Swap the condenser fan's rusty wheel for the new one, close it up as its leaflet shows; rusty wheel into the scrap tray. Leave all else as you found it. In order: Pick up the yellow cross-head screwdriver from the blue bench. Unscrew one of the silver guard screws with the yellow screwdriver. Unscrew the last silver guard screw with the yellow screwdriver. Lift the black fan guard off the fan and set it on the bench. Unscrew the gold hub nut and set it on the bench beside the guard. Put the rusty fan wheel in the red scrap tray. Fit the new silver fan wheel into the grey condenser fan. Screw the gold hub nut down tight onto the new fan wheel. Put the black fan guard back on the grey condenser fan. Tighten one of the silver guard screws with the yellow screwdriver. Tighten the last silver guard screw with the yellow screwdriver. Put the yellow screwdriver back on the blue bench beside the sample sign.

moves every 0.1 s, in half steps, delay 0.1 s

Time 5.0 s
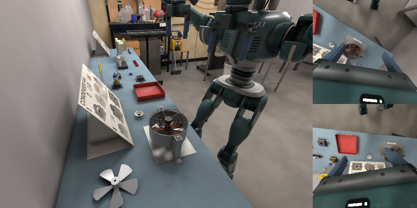C533 R521525446501600500561499421110e514483519 L557530382499600500560501420110e621487345

B492457525
B493458525
B493458525
B493457526
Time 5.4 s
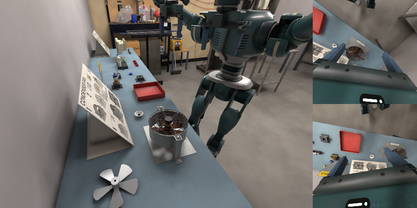C533 R514525454501600500566499425110e502483527 L554530394499600500566501425110e621487361

B492456526
B492457526
B492457525
B493458525
